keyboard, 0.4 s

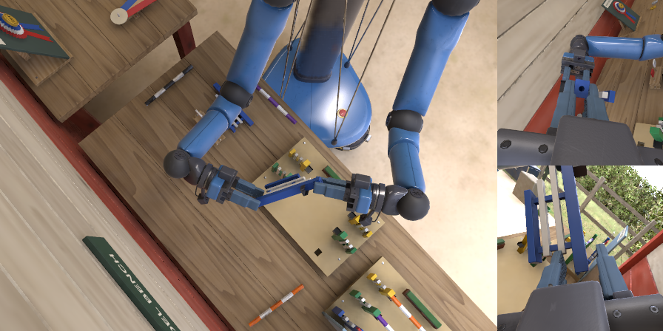R 25 1184 132, 91 5 -40, -24 -72 -65, 40. L 176 1110 157, -97 12 22, 24 72 65, 15. Base. Camera 1506, 0 98 18, 100 0 0

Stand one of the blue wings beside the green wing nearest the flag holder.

R> a28 w13 L> x15
